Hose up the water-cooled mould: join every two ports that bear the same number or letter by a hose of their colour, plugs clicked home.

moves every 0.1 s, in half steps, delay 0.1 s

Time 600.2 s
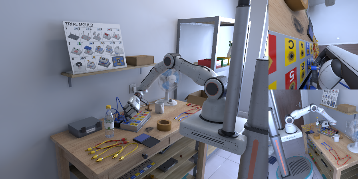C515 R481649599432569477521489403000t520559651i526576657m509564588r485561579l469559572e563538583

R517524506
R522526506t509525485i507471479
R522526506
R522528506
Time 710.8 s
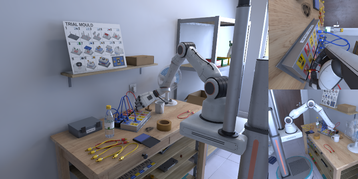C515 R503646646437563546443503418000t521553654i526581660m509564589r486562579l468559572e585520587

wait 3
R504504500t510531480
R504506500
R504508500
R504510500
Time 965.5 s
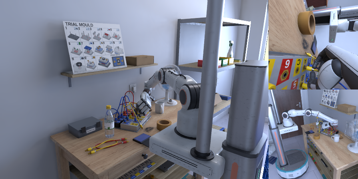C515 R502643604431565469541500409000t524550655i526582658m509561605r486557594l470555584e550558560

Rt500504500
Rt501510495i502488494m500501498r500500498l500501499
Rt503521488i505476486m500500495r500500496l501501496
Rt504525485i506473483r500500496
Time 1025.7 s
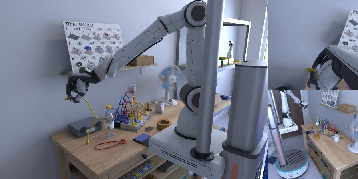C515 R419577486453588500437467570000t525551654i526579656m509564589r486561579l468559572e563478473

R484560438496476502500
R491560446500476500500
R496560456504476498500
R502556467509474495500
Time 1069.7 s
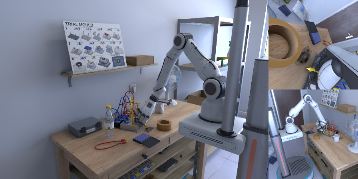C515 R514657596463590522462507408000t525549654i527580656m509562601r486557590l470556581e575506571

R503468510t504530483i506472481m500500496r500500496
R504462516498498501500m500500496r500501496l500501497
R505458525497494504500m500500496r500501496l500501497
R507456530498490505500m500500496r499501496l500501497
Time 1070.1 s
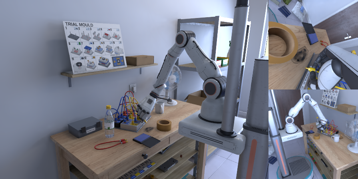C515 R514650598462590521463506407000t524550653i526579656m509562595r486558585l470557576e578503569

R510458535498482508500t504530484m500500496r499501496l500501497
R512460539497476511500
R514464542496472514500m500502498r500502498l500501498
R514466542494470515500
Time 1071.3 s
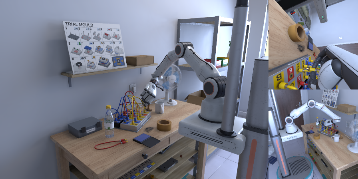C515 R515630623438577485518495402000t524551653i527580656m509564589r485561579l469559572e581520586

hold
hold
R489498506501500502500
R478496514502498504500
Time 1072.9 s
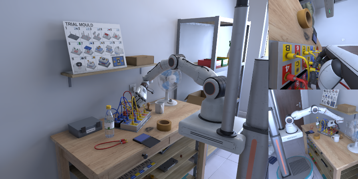C515 R495639631434574484523500403000t523551653i527580656m509564589r485561579l469559572e571540592

R488520502
R491516500
R496510500
hold
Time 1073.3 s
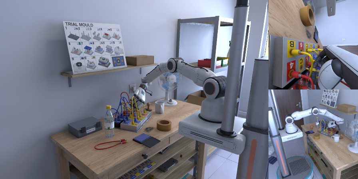C515 R493643632434574484523500403000t523551653i527580656m509564589r485561579l469559572e570546593

hold
R501506502497502499500
R503510505492504498500
R506512506490506499500
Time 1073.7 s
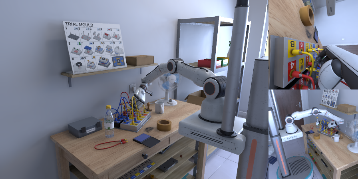C515 R493643632434574483522498403000t523551653i526580656m509564589r485561579l469559572e570548593

R506510506493504499500
R506512503496502500500
R504516500
R506516499
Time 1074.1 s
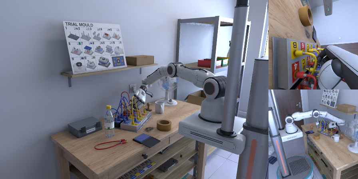C515 R494645633435573481520492402000t522551653i526580656m509564589r485561580l469559572e570554595

R507516501
R510512501
R512510500
R514508501
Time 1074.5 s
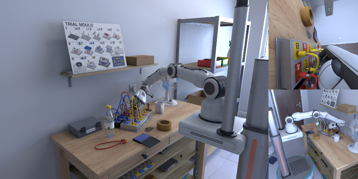C515 R495647634435574481520493402000t522551653i526580656m509564589r485561580l469559572e571556595

R518510504
R519512506
R519512506
R515510503
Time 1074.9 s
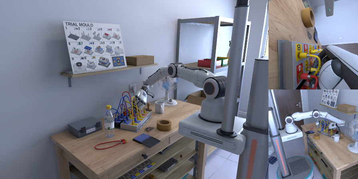C515 R496647634435573481520493402000t519552652i526581657m509564589r485561580l469559572e571555595

R513508502
hold
hold
hold
hold
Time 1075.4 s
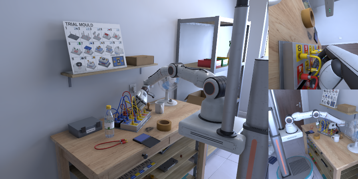C515 R497647634435573481520493402000t518553652i526581657m509564589r485561580l469559572e572555596

hold
hold
hold
hold
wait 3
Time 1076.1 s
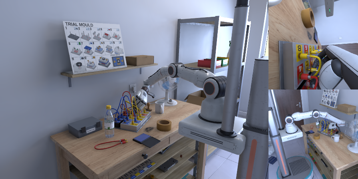C515 R497647635435573481520493402000t518553652i526581657m509564589r485561580l469559572e572555596

hold
hold
hold
hold
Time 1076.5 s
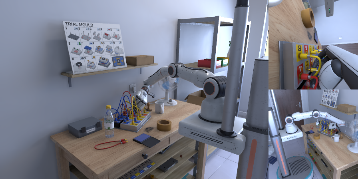C515 R497647635435573481520493402000t518553652i526581657m509564589r485561580l469559572e572555596

hold
hold
hold
hold
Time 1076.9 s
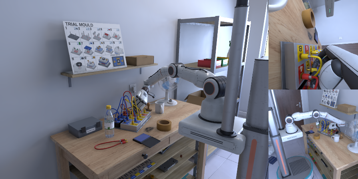C515 R498648635435574481520493402000t517553651i527580657m509564589r485561580l469559572e572555596

hold
hold
hold
hold
hold
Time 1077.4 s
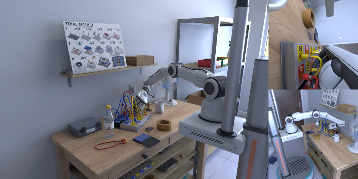C515 R498648635435574481520493402000t517553651i527580657m509564589r485561580l469559572e572555596

hold
hold
hold
hold
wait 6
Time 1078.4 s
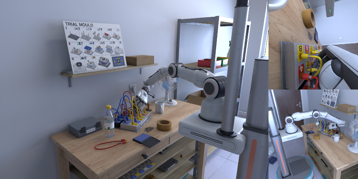C515 R498648635435574481520493402000t516553651i527579657m509564589r485561580l469559572e572555596

hold
hold
hold
hold
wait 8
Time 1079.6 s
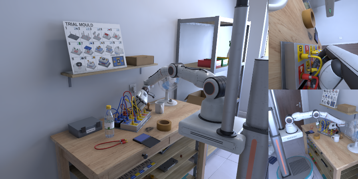C515 R498648635435574481520493402000t516554651i527579657m509564589r485561580l469559572e572555596

hold
hold
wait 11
Rt513527487i506471480
hold
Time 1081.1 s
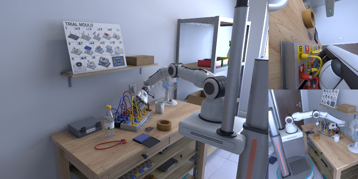C515 R498648635435574481520493402000t516554651i527579657m509564589r485561580l469559572e572555596

hold
hold
hold
hold
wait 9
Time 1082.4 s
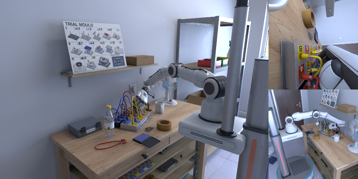C515 R498648635435573481520493402000t515554651i526578657m509564589r485561580l469559572e572555596

hold
hold
hold
hold
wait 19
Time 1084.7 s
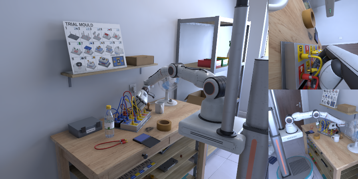C515 R498648635435573481520493402000t515554651i526577656m509564589r485561580l469559572e572555596

hold
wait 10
R503500496
R500498496
R498498492498496501500
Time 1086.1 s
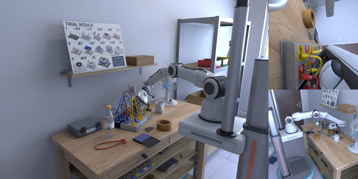C515 R498648635435573481520493402000t515554651i526577656m509564589r485561580l469559572e572555596

R499498489498490501500
R498500488
R496502489
hold
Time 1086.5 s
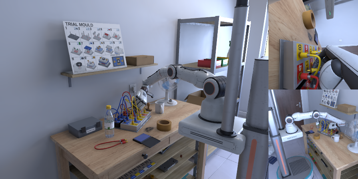C515 R497647634436573478525493403000t515554651i526577656m509564589r485561580l469559572e571557595

hold
hold
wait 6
R502500495
hold
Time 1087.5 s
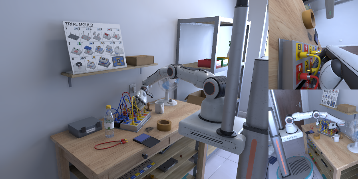C515 R496647633436573478525493403000t515554651i526576656m509564589r485561580l469559572e571557595

hold
R503502496
hold
Rt513528486i506473480
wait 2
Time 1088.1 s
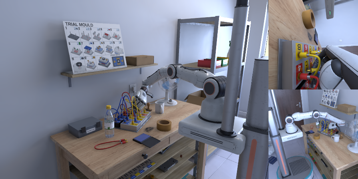C515 R496647633436573478525493403000t515554651i527576656m509564589r485561580l469559572e571557595

hold
hold
hold
hold
hold
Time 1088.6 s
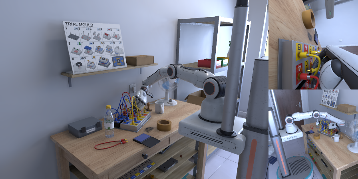C515 R496647633436573478525493403000t514554651i527576656m509564589r485561580l469559572e571557595

hold
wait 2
R502502492
R502502487
R503502489
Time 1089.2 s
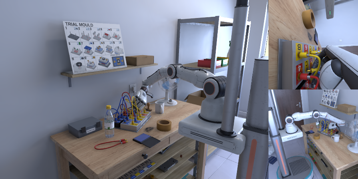C515 R496647633436573478525493403000t514554651i527576656m509564589r485561580l469559572e571556595

R503506494
R504510495497500499500
R504510495
R504508495
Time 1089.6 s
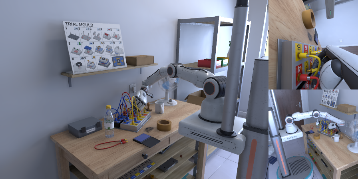C515 R496648632436574478525493403000t514554651i527576656m509564589r485561580l469559572e570556595

hold
hold
hold
R502504492
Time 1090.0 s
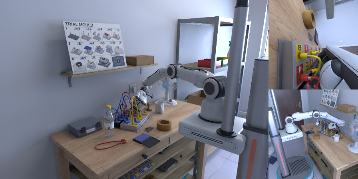C515 R497648632436574478525493404000t514554651i527575656m509564589r485561580l469559572e570556595

R501504490
R500504488
R501506490
hold
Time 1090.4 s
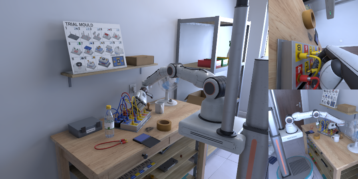C515 R496648631436574478526493404000t513554651i527575656m509564589r485561580l469559572e570555595

hold
R503508494
hold
hold
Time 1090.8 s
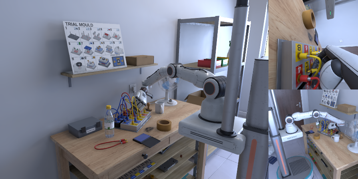C515 R496648631436574478526493404000t513554651i527575656m509564589r485561580l469559572e570556595

hold
R503508496
R504508500
R507508501
R507508501
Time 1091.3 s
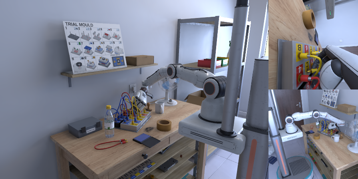C515 R497649632436574478526493404000t513554651i527575656m509564589r485561580l469559572e570557595

R506508503
R506508503
R506510503
hold
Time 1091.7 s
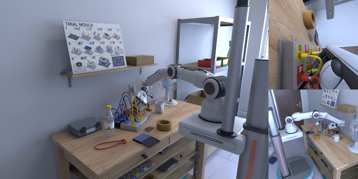C515 R497648633436574478525493404000t512554651i527575656m509564589r485561580l469559572e570557595

hold
hold
R503504494t517529485i505475483
Rt518528486i505476485
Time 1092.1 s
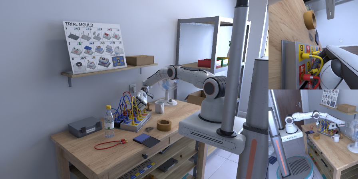C515 R497649634436574478525493403000t510554652i527573654m509564589r485561580l469559572e571559596

R502498495t518524489i504480488m500500499r500500499
R503496496t517521491i503483490
R503494496t517518493i503486492
R504494498t516517494i502487493
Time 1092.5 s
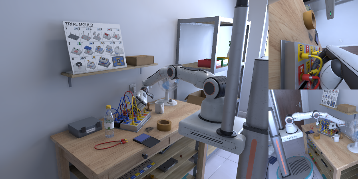C515 R497649633436574478525493403000t510553653i527573655m509564588r485561579l469559572e571558595

R504494498t516516494i502488494m500500501
R505496497t515516494i502489494
Rt514516494
R504498498t513516494i502488493
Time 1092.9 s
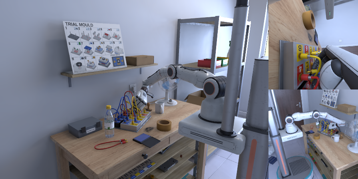C515 R497648633436574478525493403000t512551655i527575657m509564589r485561579l469559572e571557595

Rt512515494
hold
Ri502487493
hold
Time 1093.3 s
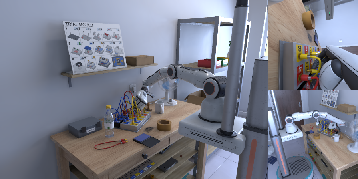C515 R498648633436574478525493404000t514550656i526577658m509564589r485561579l469559572e571557595

R501498497
R498496496
R496494493
R494494489
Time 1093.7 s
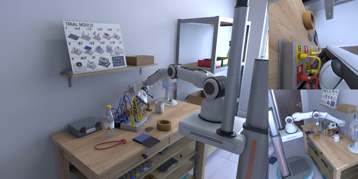C515 R497647633436574478525493404000t514549656i527577658m509564589r485561579l469559572e571557595

R494498489
R497502495
R501504497i502487493
R502506499
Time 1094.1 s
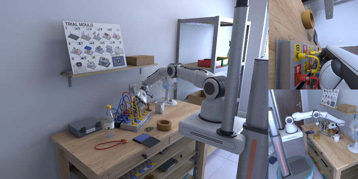C515 R496647632436573477525492404000t514549656i527577658m509564589r485561579l469559572e570556595

R502508499t511516494
hold
hold
hold
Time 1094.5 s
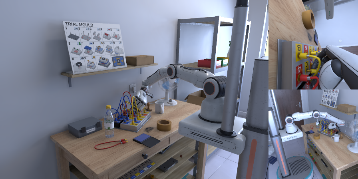C515 R497648632436574478525493404000t514549656i527577658m509564589r485561579l469559572e570557595

R504504498
R504506500
R505506502
R506508503
R508508502
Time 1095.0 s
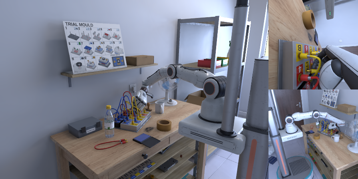C515 R497648632436574478526493404000t514550656i527577658m509564589r485561579l469559572e571557595

R508508502
R508508502
R509510504
R509512504
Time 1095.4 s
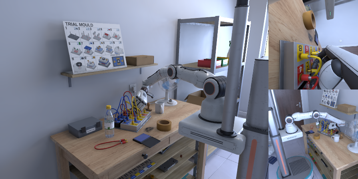C515 R498648633436574478525493404000t517550656i527579659m509564589r485561579l469559572e571558595

R509512504
hold
hold
hold
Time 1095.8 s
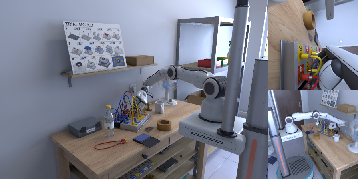C515 R498648634436574478525493404000t517551656i527580659m509564589r485561579l469559572e571559596

R511512503
R513512507
R513512507
R510508506
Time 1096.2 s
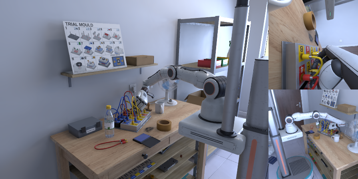C515 R499649634436574478525493403000t518552655i527580659m509564589r485561579l469559572e571560596

R511508508
R513508507
hold
R509508504
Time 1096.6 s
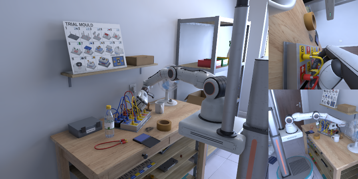C515 R499649635436574478525493404000t518553656i527581660m509564589r485561579l469559572e572560596

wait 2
Rt508517491i503479487r500500501
R509506504t508520489i504476485
R510506506t509521489i504475485
R511506508
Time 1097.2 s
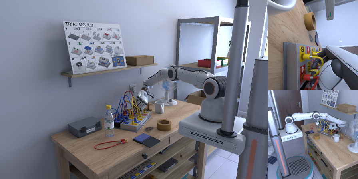C515 R499649635436574478525493404000t518553655i526581660m509564589r486561580l469559572e572561596

R513508507r500500499
R513508507
R514510508
R513512507
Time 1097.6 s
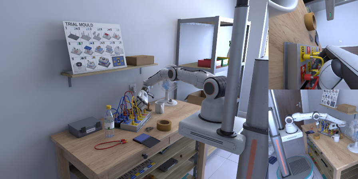C515 R499649635436574478526493404000t518553656i525581660m509564589r486561579l469559572e572561596

R513512507
hold
hold
R512510505t509522487i506473482
R514510504t509523487i506472482
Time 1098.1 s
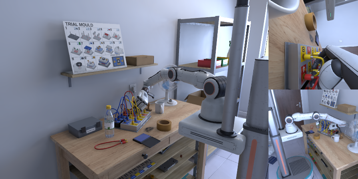C515 R500649636436574478526493404000t518554655i525581660m509564589r486561579l469559572e572562596

R514512504
R514514504
R514514504
R514514504
